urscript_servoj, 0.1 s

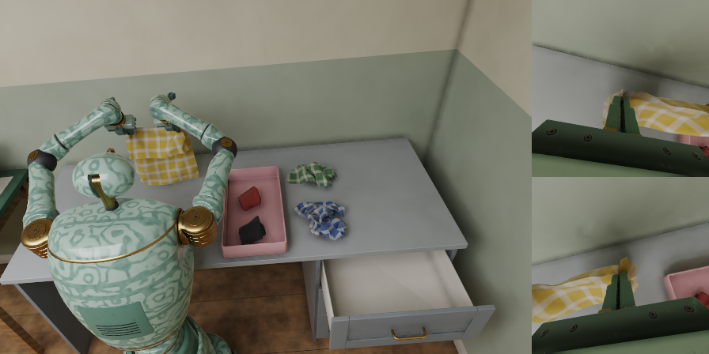R joints 113 19 -72 80 105 -117 96, 657 -93 327, 57 -1 -82, -1 -100 0, 2. L joints 118 22 -79 82 107 -111 94, 656 104 327, 57 0 -82, 1 -100 0, 4. Torso joints 232. Base. Camera -678 -474 1179, 75 1 -66, -4 -100 -7
servoj([1.9797, 0.3323, -1.2587, 1.4036, 1.8284, -2.0427, 1.6785]) # right
rq_move(250) # right
servoj([2.0546, 0.3836, -1.3750, 1.4242, 1.8706, -1.9342, 1.6460]) # left
rq_move(246) # left
set_torso([0.232])
set_base([0.000, 0.000, 0.0000])

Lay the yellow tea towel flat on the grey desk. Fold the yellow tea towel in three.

servoj([1.9793, 0.3328, -1.2581, 1.4044, 1.8282, -2.0421, 1.6780]) # right
rq_move(253) # right
servoj([2.0548, 0.3835, -1.3754, 1.4244, 1.8707, -1.9345, 1.6474]) # left
rq_move(252) # left
